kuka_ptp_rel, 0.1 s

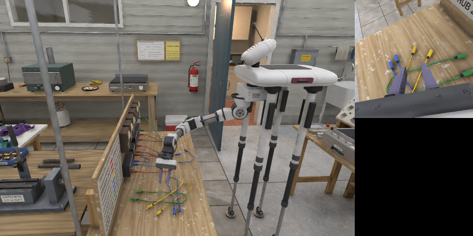R joints 14 69 -80 85 -106 57 -7, 782 413 121, 17 64 -75, 96 -28 -2, 32. Torso joints 675. Base. Camera 806 1383 889, -9 -92 -37, -100 9 1

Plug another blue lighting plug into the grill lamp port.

PTP_REL {A1 -1.88, A2 0.13, A3 0.71, A4 -2.01, A5 3.60, A6 1.26, A7 -6.01}
